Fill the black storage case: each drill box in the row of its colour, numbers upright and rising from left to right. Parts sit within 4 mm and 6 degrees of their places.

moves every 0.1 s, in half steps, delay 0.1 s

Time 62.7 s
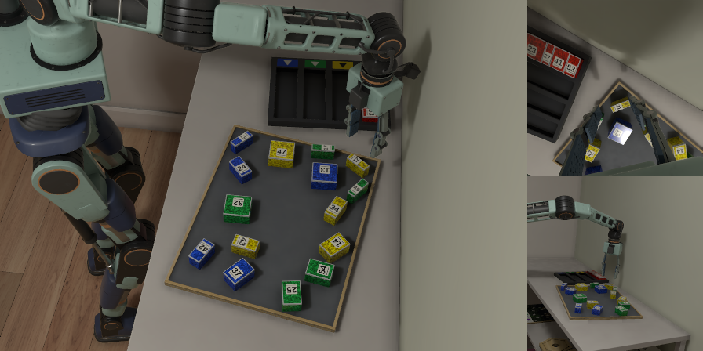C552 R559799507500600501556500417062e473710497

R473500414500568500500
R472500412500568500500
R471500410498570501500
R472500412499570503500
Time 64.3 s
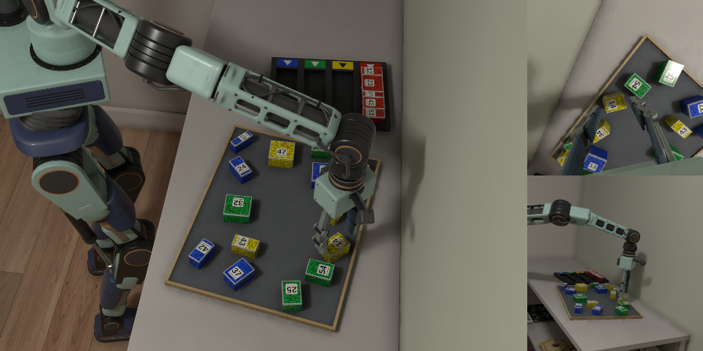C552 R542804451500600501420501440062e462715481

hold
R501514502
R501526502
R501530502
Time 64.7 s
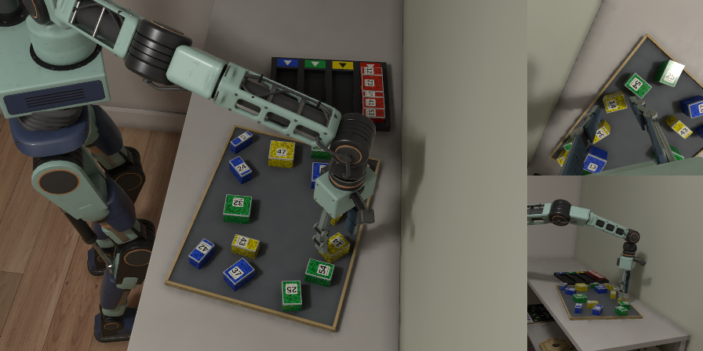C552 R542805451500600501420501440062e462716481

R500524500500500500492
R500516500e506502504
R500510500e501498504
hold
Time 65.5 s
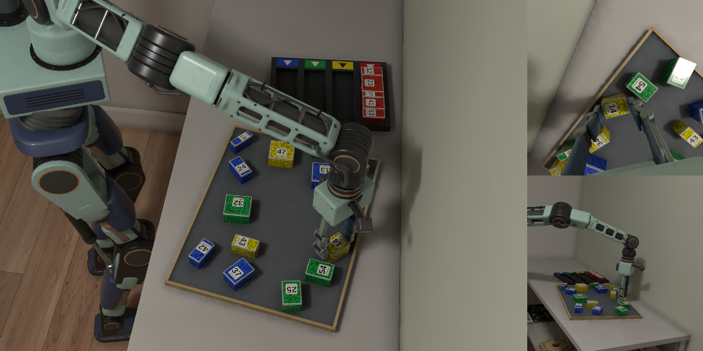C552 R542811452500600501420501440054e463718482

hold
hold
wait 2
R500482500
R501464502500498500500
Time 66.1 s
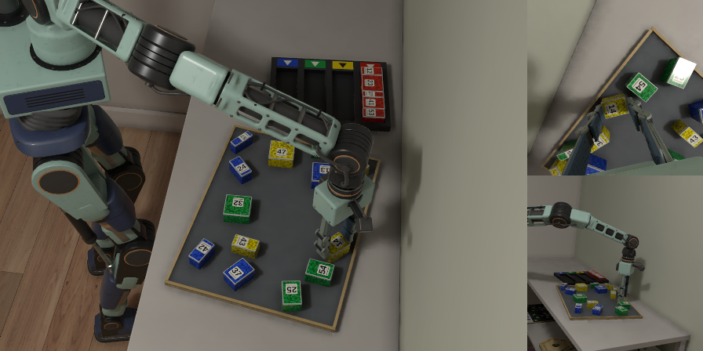C552 R542811452500600501420501440049e463718482

R502448512500492500500
R502446529500484500500
R507454563500464500500
R509468594501446502500
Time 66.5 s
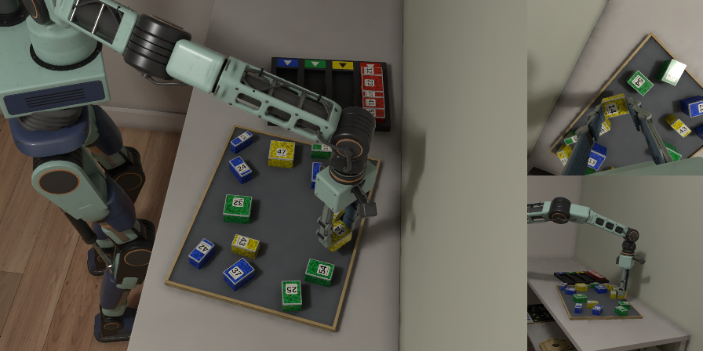C552 R543801455501600500424501435049e461712482

R513484612501438502500
R513494612501436502500
R511500612503436501500
R513500612502436499500
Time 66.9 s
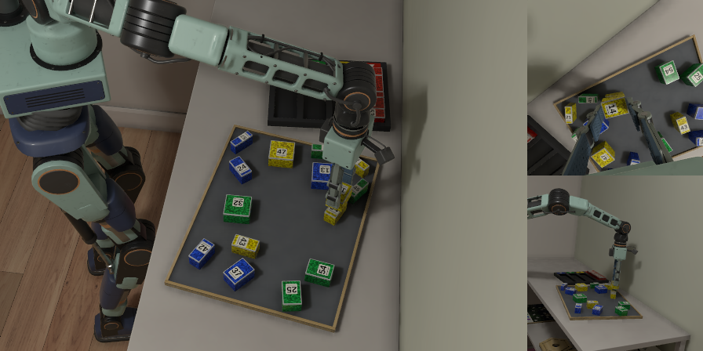C552 R545797477500600500459500409049e461703485

R513500612502436499500e517486526
R512500614503436501500
R511500612501436502500
R513500610500436500500
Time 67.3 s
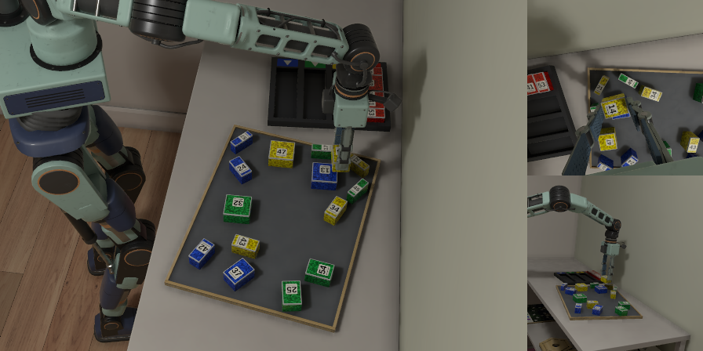C552 R547797501500600501506501400049e464701491

R513500612502436499500
R513500612502436499500
R513500610502436499500
R512500614500436500500
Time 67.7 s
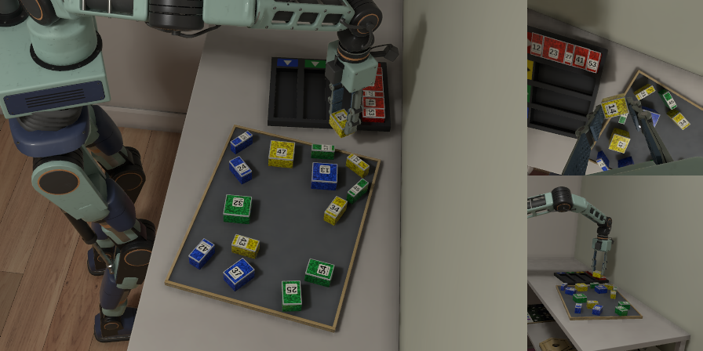C552 R550797525500600500552501415049e470702498

R513500612500436500500
R512500614500434500500
R513504610502438499500
R512506608502438499500
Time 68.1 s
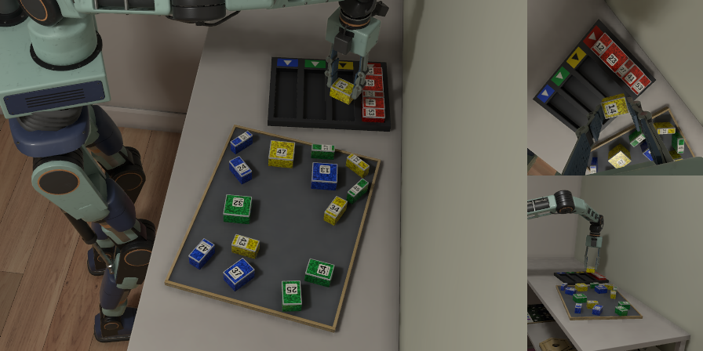C552 R552797550499600500586501450049e478705508

R511512593500446500500
R510516579499456498500
R506520549501472497500
R502518525502486499500
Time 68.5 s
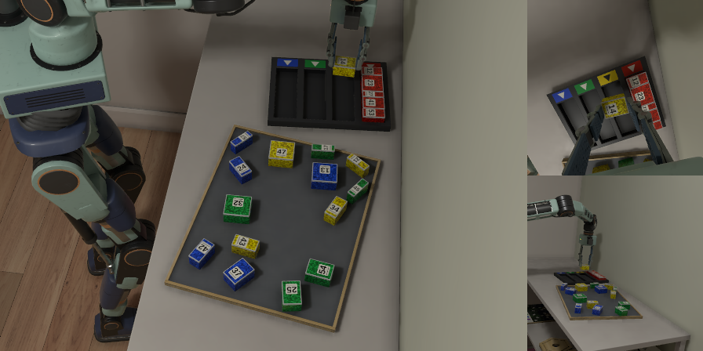C552 R554800571499600500599501488049e485711520

R500512506502494499500
R501506502500498500500
R500502500
hold
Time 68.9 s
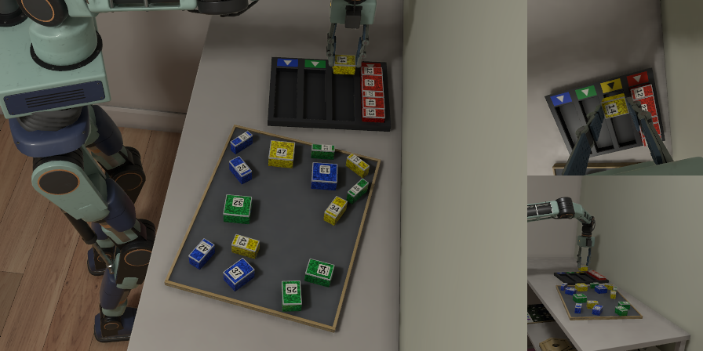C552 R554802574500600500600500495049e486713522

hold
hold
R500506500
R501512502
R501520502
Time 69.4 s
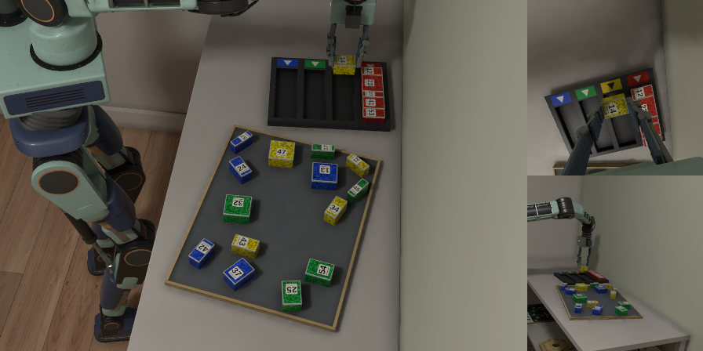C552 R554803574500600500600500495049e486713522

R501526502
R500530500
R500528500
R500520500
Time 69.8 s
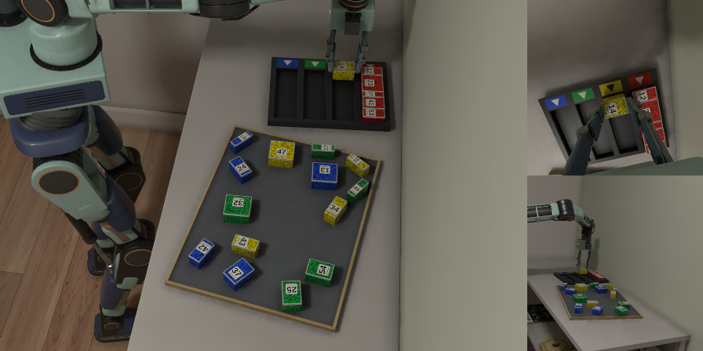C552 R555808574500600500600500495049e487716522

R500516500
R500510500
hold
hold
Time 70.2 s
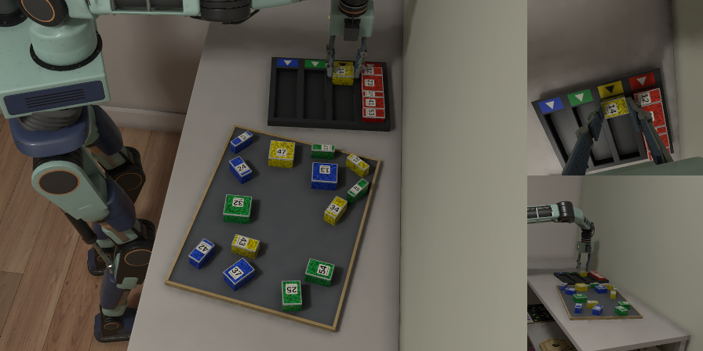C552 R555812574500600500600500495049e488718523

R500502500500500500510
R500502500500500500505
hold
hold
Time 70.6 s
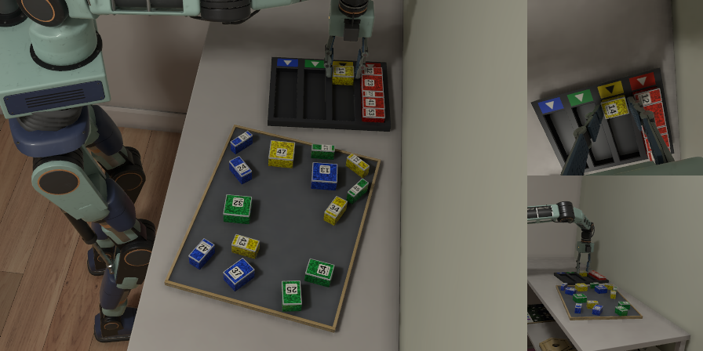C552 R554812574500600500600500495057e488718523

R500492500
R500478500
R500462487500506500500
R500450462500512500500
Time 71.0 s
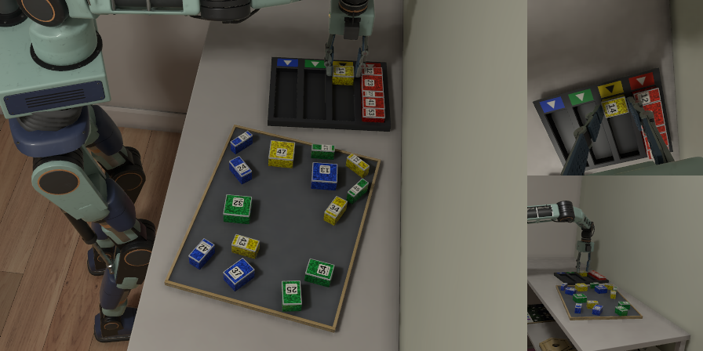C552 R555810574500600500600500495054e487717522

R501450434500518500500
R502462413500526500500
R504480401500530500508
R504492395500530500500
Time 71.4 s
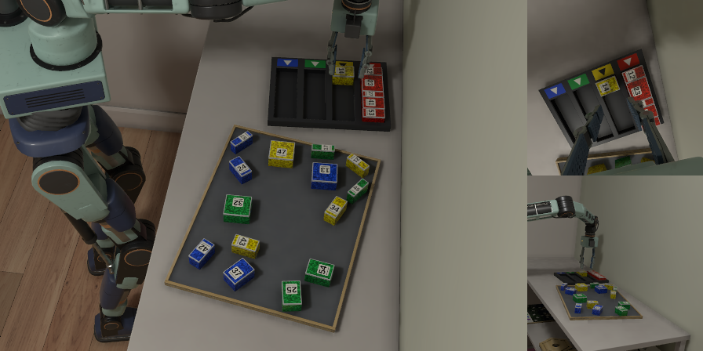C552 R555800562500600500598500481054e483710515

R504498395500530500500
R503500398500530500500e476492460
R503500398500532500500
R502500396500532500500
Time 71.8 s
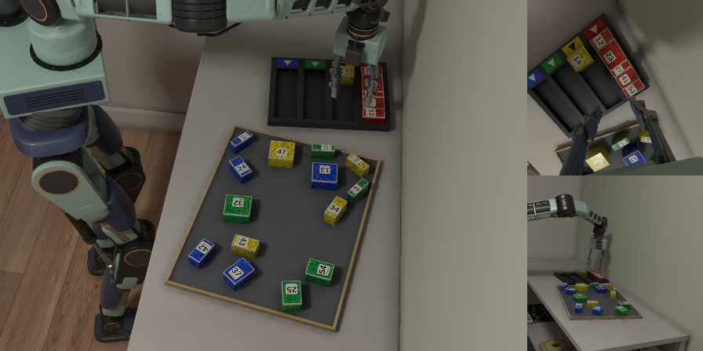C552 R556799539500600501591500459062e477709504

R502502396501530502500
R502506396499530503500
R502510408498528501500
R501514423497522499500
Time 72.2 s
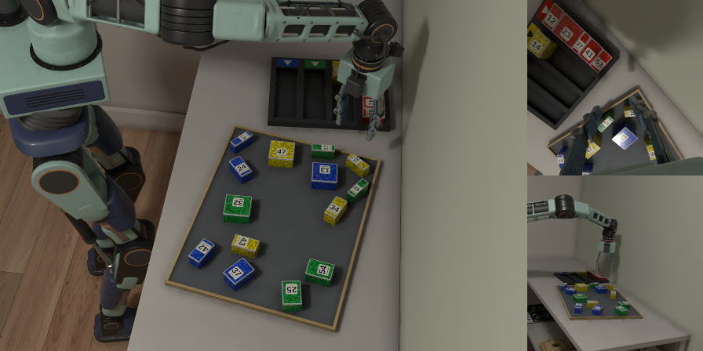C552 R557800517499600501579501439062e473710497

R501516442499516498500
R502516470500510500500
R502514487
R501508497
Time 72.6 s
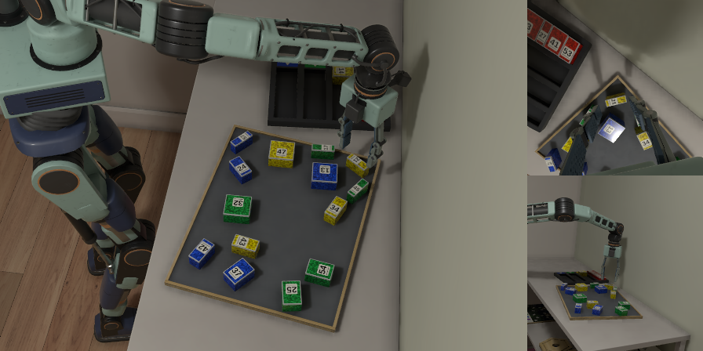C552 R557803504500600501571501429062e472713493

R499504498
hold
hold
hold
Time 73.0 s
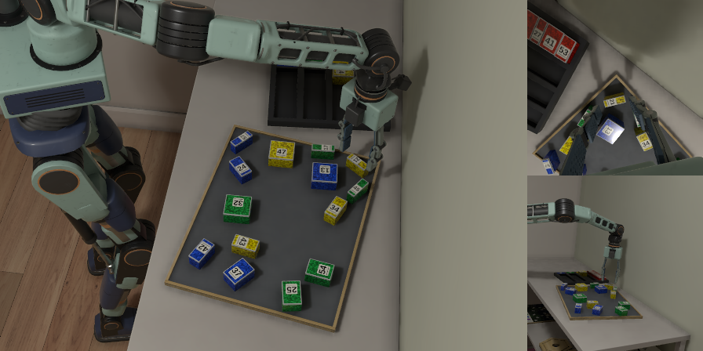C552 R557804504500600501571501429062e472714493

R500512500
R498524501
R498530501
R500526500499500498492
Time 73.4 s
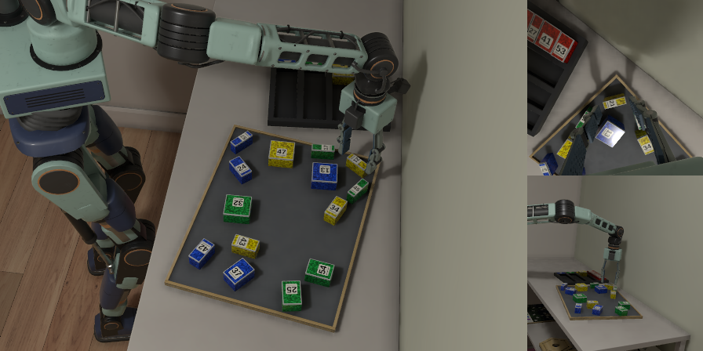C552 R557807504500600501571501429062e472715493

R500518500
R500510500
hold
hold
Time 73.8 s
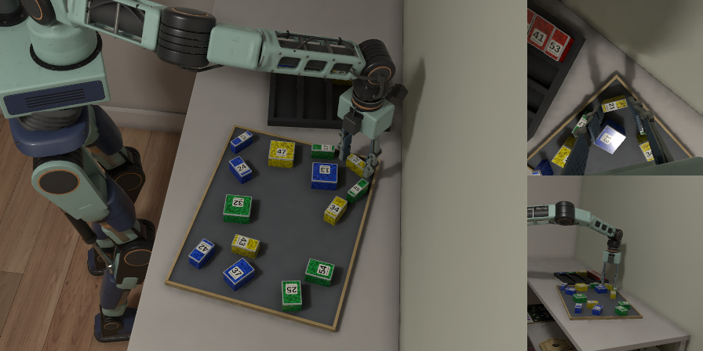C552 R557811503501600500571500429054e472717493

R500500500500500500489
hold
hold
hold
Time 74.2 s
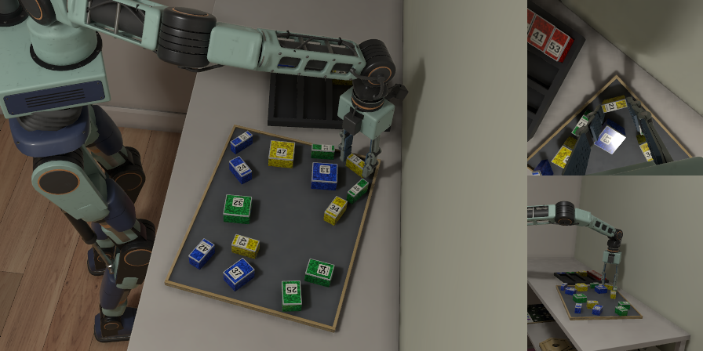C552 R557811504501600500571500429049e472717493

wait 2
R500482500
R499464504
R500446519500494500500
R499442540501486502500
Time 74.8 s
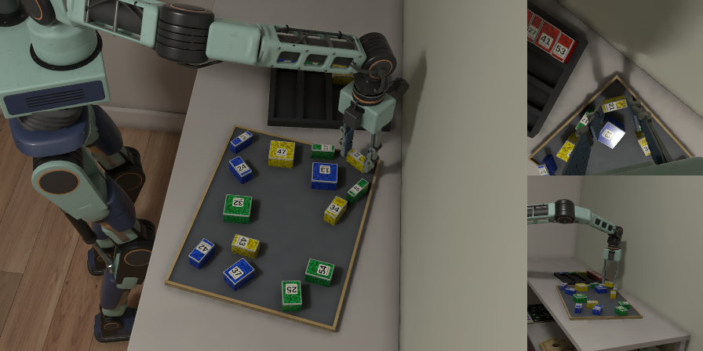C552 R557806504501600500571500430049e472715493

R498452573501476502500
R496472599500468500500
R496486611500462500500
R496496611501462502500
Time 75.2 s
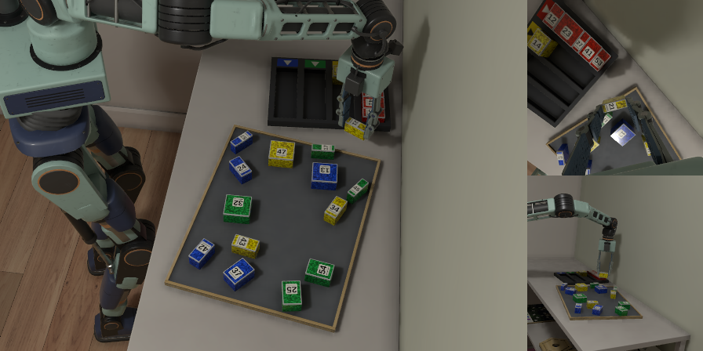C552 R556797521501600500583500445049e473708497

R498500611501462502500
R496502611500462500500
R497502613502462499500
R495506609502464499500
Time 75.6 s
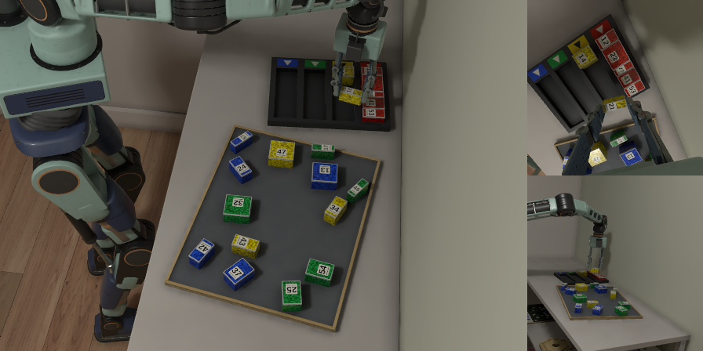C552 R555797545500600500596500471049e478708505

R497512594500468500500
R497518577500474500500
R499520551502482499500
R500518525502492499500
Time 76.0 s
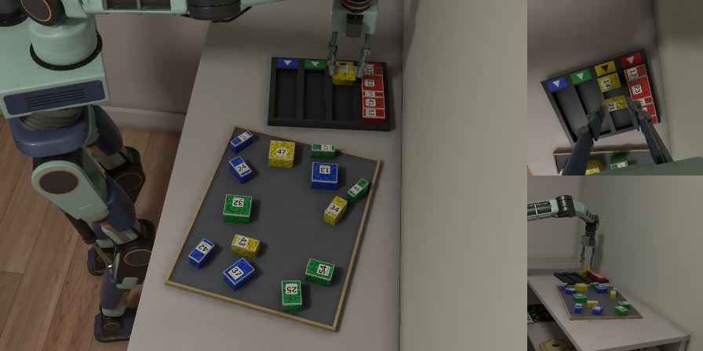C552 R554800564500600500600500493049e483710515

R500512506
R501506502
R500504500
R500502500500498500500
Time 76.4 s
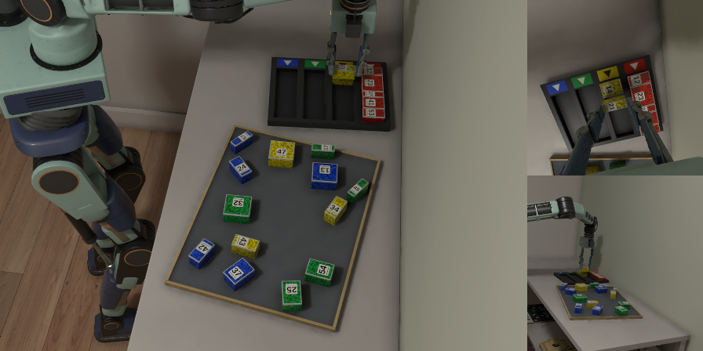C552 R554802566500600501600500495049e484712516

hold
hold
R500506500
R500514500
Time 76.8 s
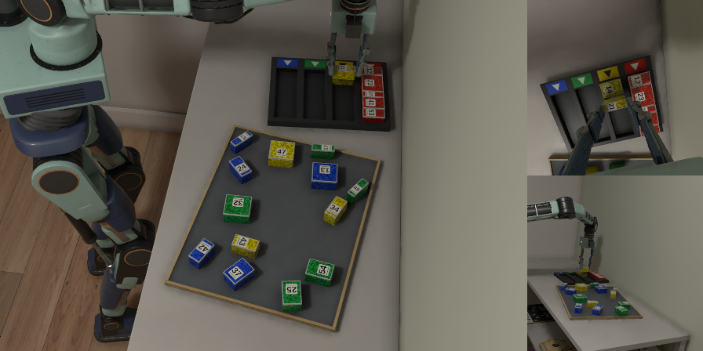C552 R554802566500600501600500496049e484712516

R500522500
R500526500
R500528500
R501528502e505506507
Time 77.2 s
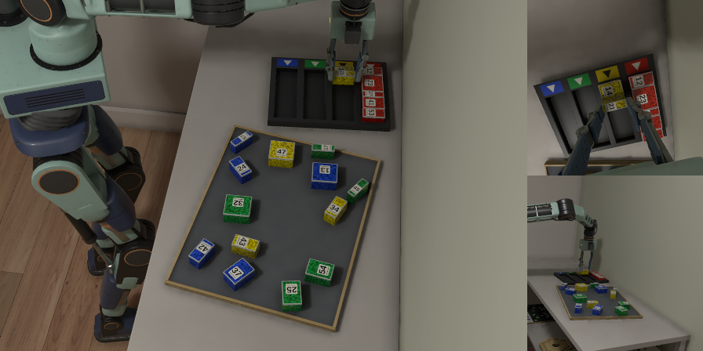C552 R554807566500600500600500495049e485714516

R501522502e505504507
R499516503
R500508500
hold
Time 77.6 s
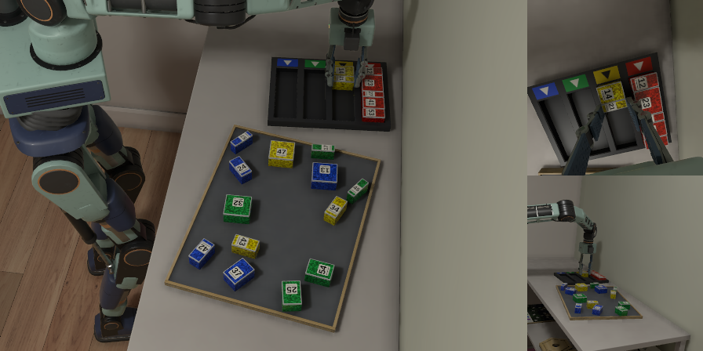C552 R554812567500600500600500495049e486716517

hold
R500502500500500500510
R500502500500500500505
hold
hold
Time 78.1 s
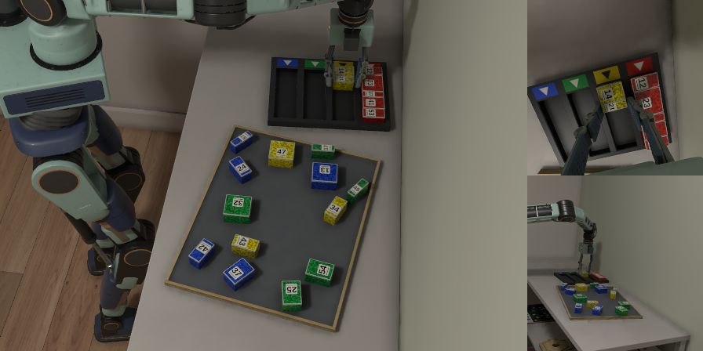C552 R554812567500600500600500495058e486716517

hold
hold
R500492500
R500478500
R497462486500494500500
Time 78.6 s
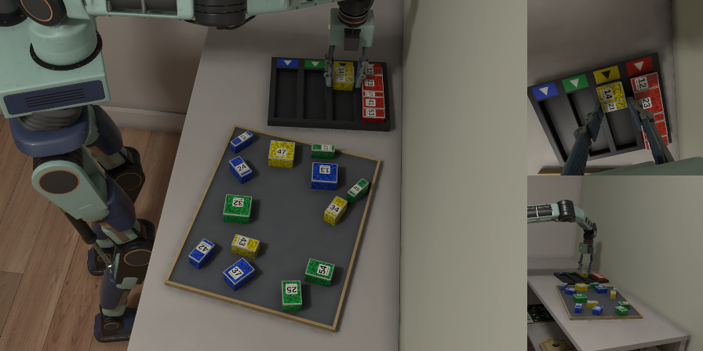C552 R554811567500600500600500495054e486716517

R495450461500488500500
R492452435500480500500
R490464415500472500500
R488482403499468503500
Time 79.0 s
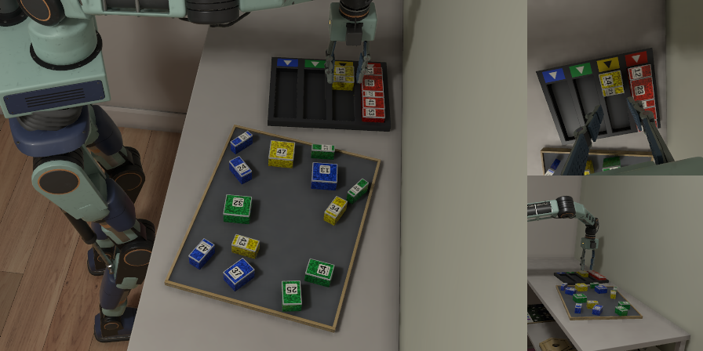C552 R553802559501600500600499504054e482710511

R488492398499468503500
R489498396500468500500
R488500396500466500500
R488500396500466500500
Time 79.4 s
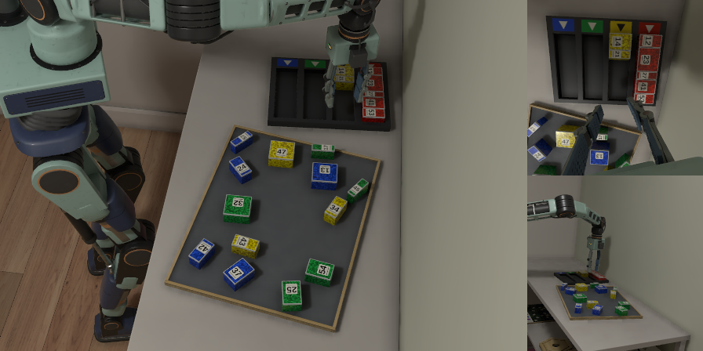C552 R551799537500600500596500528054e474709499

R489500400500468500500
R488500398498468501500
R486500397498466501500e468494469
R488500396500466500500e470490474
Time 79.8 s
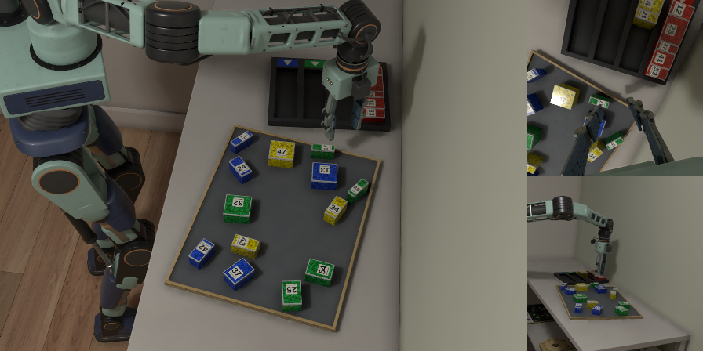C552 R549799515500600500586500551054e467711488

R488500398500466500500
R488502398500466500500
R488506398498468501500
R489510407498470501500
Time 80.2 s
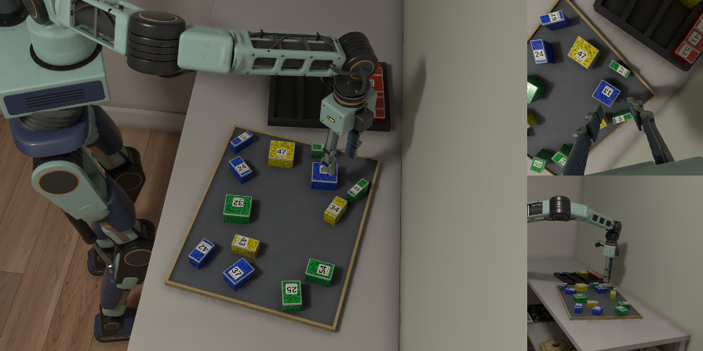C552 R546799493500600501570499571054e460711482

R492512427500476500500
R493514449500484500500
R498516469498490501500
R499514485498494501500
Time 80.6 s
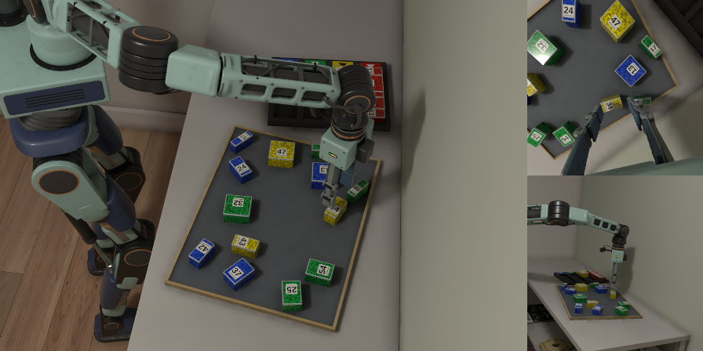C552 R544802476500600501557499582054e458716478

R501510496e499496503
R499504498e501490504
Re502486506
hold
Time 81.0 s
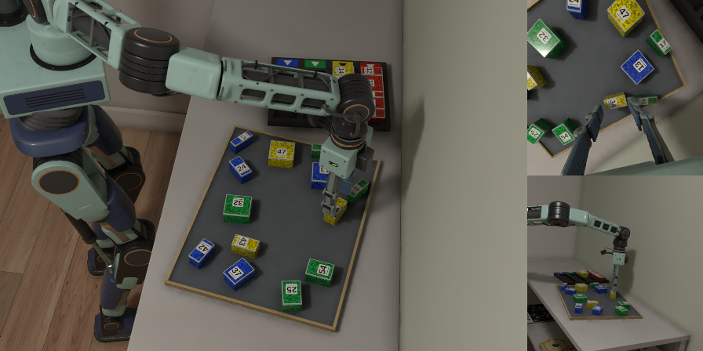C552 R544804474500600500554500584054e458716478

hold
hold
R500512500
R501524502
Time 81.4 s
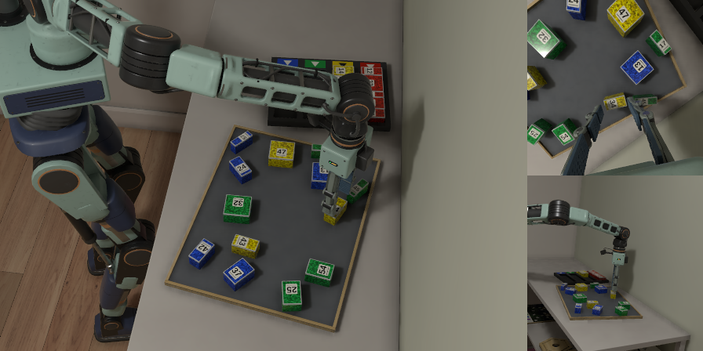C552 R544804474500600500554500584054e458715478

R501530502
R500526500
R499518498
R501510497
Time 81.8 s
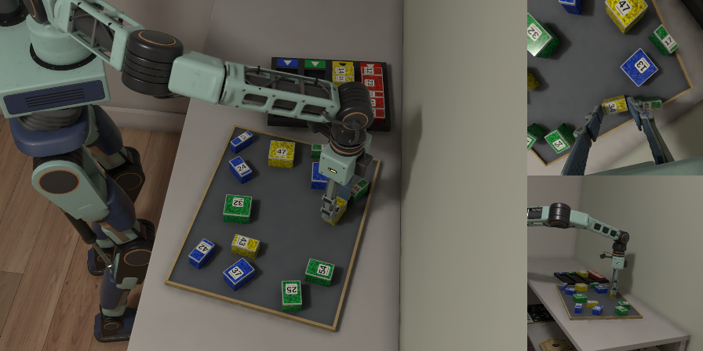C552 R544810474500600500554500584054e459718478

R500504500
hold
hold
R500500500499500498489
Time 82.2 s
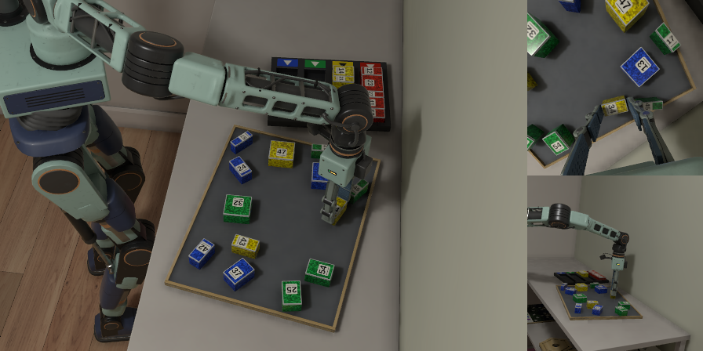C552 R544811474500600500554500584054e459719478

hold
hold
hold
hold
hold
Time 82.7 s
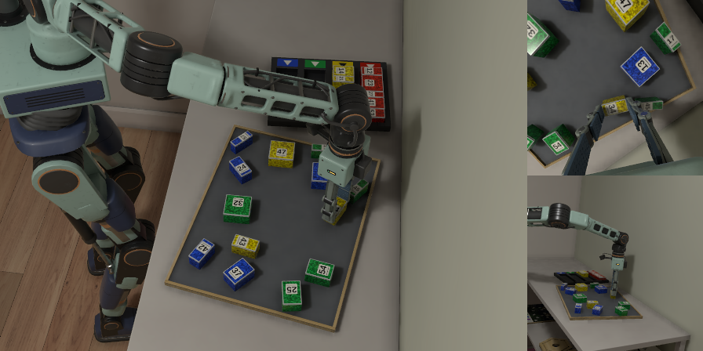C552 R544811474501600500554500584049e459719478

R500482500
R501464502500502500500
R502446518500508500500
R504442541501514502500
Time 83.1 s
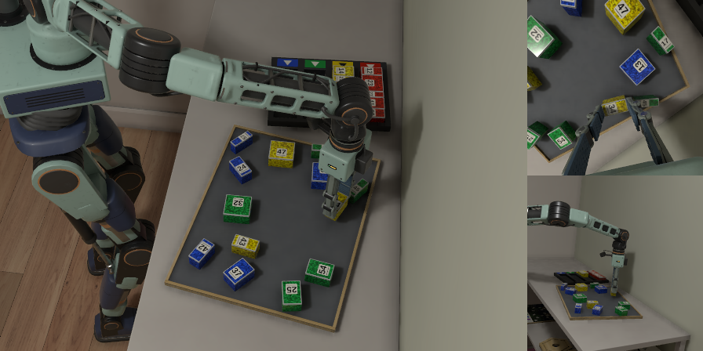C552 R544806475501600500556500583049e458717478

R510452573501524502500
R513472599501534502500
R513488610500538500500
R514494614500538500500e526470540
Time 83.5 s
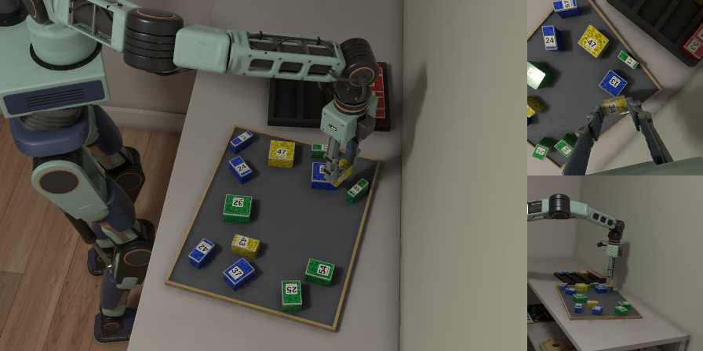C552 R546797492500600500571500570049e460709482

R514498614502538499500
R514500614500540500500
R513502612500540500500
R514500614502540499500
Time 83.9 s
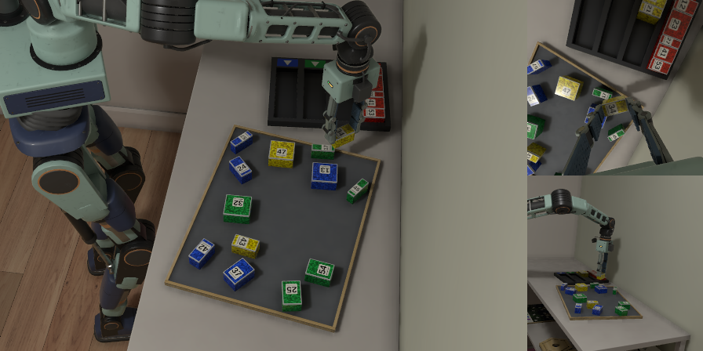C552 R549797516500600500588500547049e466704491

R514500614502540499500
R513500612500538500500
R515502611500538500500
R514506609502538499500
